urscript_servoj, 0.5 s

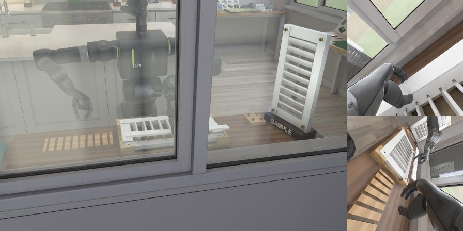R joints 68 86 -63 106 112 -54 -74, 457 -382 942, 41 -10 -91, 23 97 0, 23, tips 15 28 125, 24 65 125, 6 66 126, -10 40 66, -22 39 59. L joints 89 20 -94 87 42 -68 75, 610 26 891, 14 1 -99, -99 6 -13, 38, tips 15 -18 125, 23 -71 125, 6 -71 126, -10 -42 56, -22 -42 50. Torso joints 254. Base. Camera 1936 -357 1653, -86 25 -45, 27 96 1
servoj([1.1848, 1.4929, -1.0990, 1.8418, 1.9547, -0.9396, -1.2846]) # right
rq_move(194) # right
set_thumb([0.015, 0.028, 0.125]) # right
set_index([0.024, 0.065, 0.125]) # right
set_middle([0.006, 0.066, 0.126]) # right
set_ring([-0.010, 0.040, 0.066]) # right
set_little([-0.022, 0.039, 0.059]) # right
servoj([1.5609, 0.3483, -1.6425, 1.5149, 0.7399, -1.1906, 1.3012]) # left
rq_move(154) # left
set_thumb([0.015, -0.018, 0.125]) # left
set_index([0.023, -0.071, 0.125]) # left
set_middle([0.006, -0.071, 0.126]) # left
set_ring([-0.010, -0.042, 0.056]) # left
set_little([-0.022, -0.042, 0.050]) # left
set_torso([0.254])
set_base([0.000, 0.000, 0.0000])

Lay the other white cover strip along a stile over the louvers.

servoj([1.1861, 1.4941, -1.0979, 1.8437, 1.9545, -0.9401, -1.2831]) # right
set_thumb([0.014, 0.027, 0.125]) # right
set_index([0.024, 0.066, 0.125]) # right
set_little([-0.021, 0.039, 0.059]) # right
servoj([1.5322, 0.3155, -1.6647, 1.5194, 0.6895, -1.1964, 1.3598]) # left
rq_move(193) # left
set_thumb([0.017, -0.050, 0.116]) # left
set_index([0.022, -0.055, 0.121]) # left
set_middle([0.005, -0.056, 0.120]) # left
set_ring([-0.010, -0.042, 0.057]) # left
set_little([-0.021, -0.042, 0.051]) # left
set_base([0.000, 0.000, -0.0001])
